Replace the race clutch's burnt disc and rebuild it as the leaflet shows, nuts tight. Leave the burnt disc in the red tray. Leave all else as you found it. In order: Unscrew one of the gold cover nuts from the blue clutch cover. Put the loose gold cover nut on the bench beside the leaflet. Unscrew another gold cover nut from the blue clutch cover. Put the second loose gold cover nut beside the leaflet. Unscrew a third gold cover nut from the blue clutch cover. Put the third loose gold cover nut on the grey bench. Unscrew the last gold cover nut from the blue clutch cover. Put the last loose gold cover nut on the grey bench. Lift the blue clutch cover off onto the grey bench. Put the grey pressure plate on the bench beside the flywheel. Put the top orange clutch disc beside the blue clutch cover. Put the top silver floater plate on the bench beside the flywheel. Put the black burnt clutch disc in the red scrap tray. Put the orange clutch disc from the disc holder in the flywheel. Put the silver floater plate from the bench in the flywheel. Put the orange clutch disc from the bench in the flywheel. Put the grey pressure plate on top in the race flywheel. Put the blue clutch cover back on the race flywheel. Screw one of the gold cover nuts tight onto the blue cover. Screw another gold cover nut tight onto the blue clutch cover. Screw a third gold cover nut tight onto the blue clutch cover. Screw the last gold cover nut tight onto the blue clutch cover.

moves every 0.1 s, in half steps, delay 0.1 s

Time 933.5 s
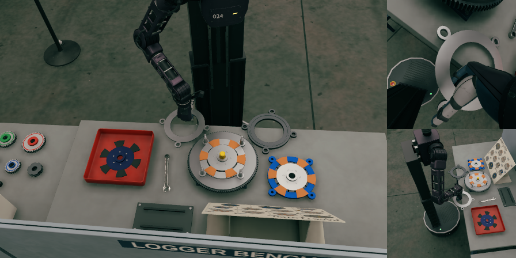C555 R472829504515579560486562423041t514481600i517533597m504536596r490540598l483532546e432748543

Rt498527505i500508503m501508504
Rt499528503i499506502m501505503
Ri500500502m500500501
Ri500493500m499493498r501497499
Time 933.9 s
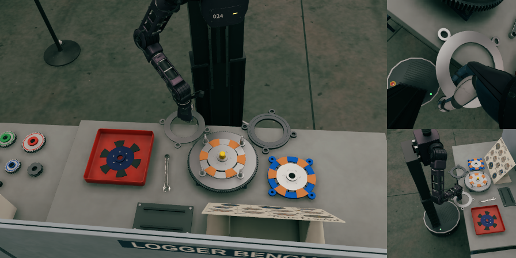C555 R472829504516579560487562422022t513509605i516544601m505544601r490543599l483532546e432748543

Rt500505500i501491499m500487494r501495497
Rt500506499i500488496m501487492r501492496
Rt500510499i498484491m503486489r501492495
Rt501515498i497485490m503487488r501493495
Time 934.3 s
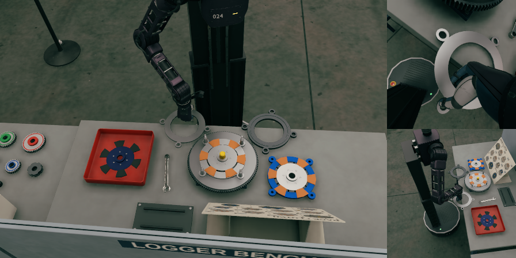C555 R472829504516578560486562423018t512507604i518538602m504537599r491539598l483532546e432748543

Rt501520498i498488491m501489489
Rt501525498i498491493m500492491r500497496
Rt502527498i499494494m500494492r499499497
R501496497496500501500
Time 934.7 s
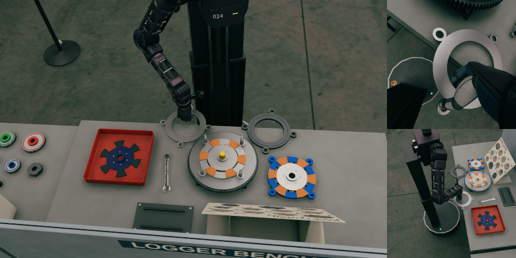C555 R472829504516578561487563423017t511508604i518537600m504537599r492539597l483532546e432749543

R501494497493500503500
R500492496488500503500
R500490496486500503500
R500490496484500504500
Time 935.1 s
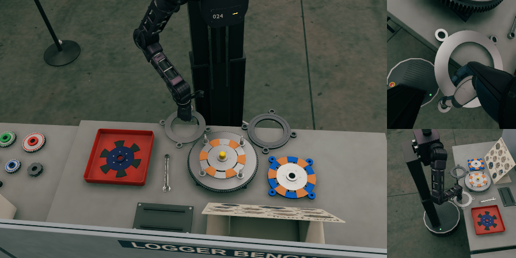C555 R472829503516580558486560421017t512511605i517541601m504540599r490542597l483532546e432748544

R503490497484500504500
R503490497486500503500
R502490495486500503500
R500486496485500506500
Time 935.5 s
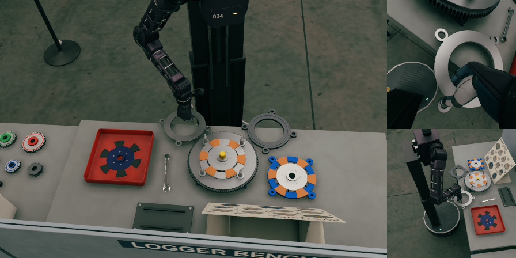C555 R472828502514584552486553417017t512511605i517541601m504540599r490542597l483532546e432747547

R500488496
hold
hold
hold
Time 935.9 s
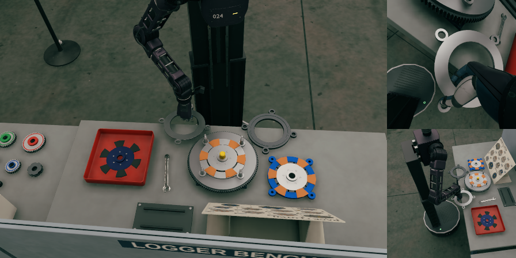C555 R472827502513586549485550415017t512511605i517541601m504540599r490542597l483532546e432747548

R502496499494500502500
R502494499
R503488497500500500500
R502484495506500498500
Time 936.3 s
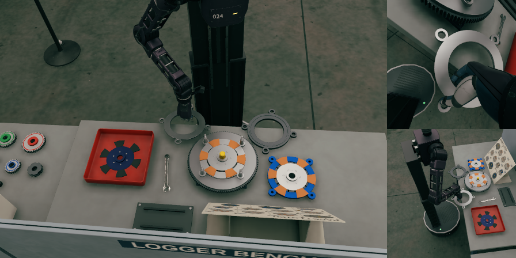C555 R472827502513587548485550415017t512511605i517541601m504540599r490542597l483532546e432747549

R501482491507500497500
R499480492508500499500
R501480491508500499500
R502478493508500499500
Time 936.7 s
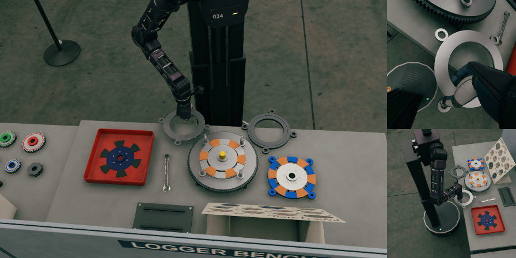C555 R472824501515582555486556419017t512511605i517541601m504540599r490542597l483532546e430747546

R501476487
R500472483
R499468481
R499466481e483492483
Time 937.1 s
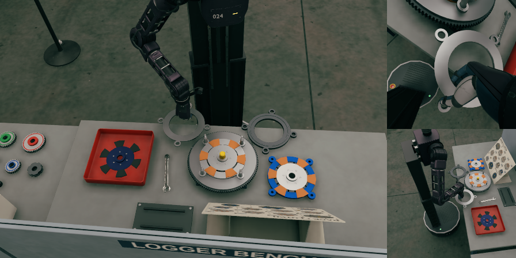C555 R472819499516580558487560421017t512511605i517541601m505540599r490542598l483532546e429746542

R499460477e474488472
R499456470e468484461
R498452468e465480456
R497452465e465476449
